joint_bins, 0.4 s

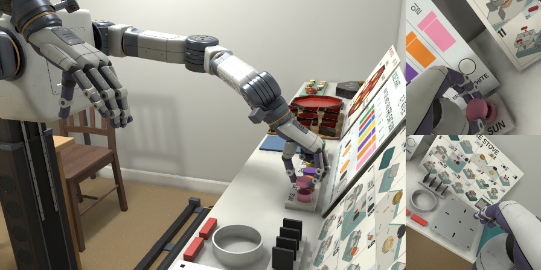R joints 85 80 -59 126 -101 86 -136, 460 -334 301, 0 0 -100, 100 0 0, 96, tips 15 -12 123, 21 106 124, 4 106 125, -13 107 122, -28 104 102. L joints 82 6 -95 52 56 -58 58, 740 7 67, -1 0 -100, -100 0 1, 26, tips 15 -28 124, 25 -68 125, 7 -70 125, -10 -42 56, -22 -42 51. Torso joints 686. Base. Camera 848 -796 459, -38 87 -33, 92 38 -5

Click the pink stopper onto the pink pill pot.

128 129 128 128 128 127 127 255 128 128 128 128 128 128 128 128 128 128 128 128 128 128 128 127 126 128 125 128 129 127 31 128 128 128 128 128 128 128 128 128 128 128 128 128 128 128 128 128 128 128
